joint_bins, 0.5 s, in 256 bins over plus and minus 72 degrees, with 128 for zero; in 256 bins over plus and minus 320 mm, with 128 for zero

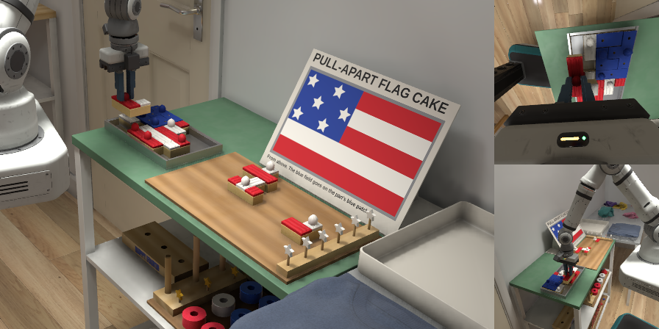R joints -41 35 118 -1 27 -61, 406 302 121, 0 -1 -100, 98 22 0, 17. Torso joints 583. Base. Camera -118 -1354 803, 42 79 -45, 89 -44 5

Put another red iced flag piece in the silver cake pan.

124 133 123 128 128 132 0 128 128 128 128
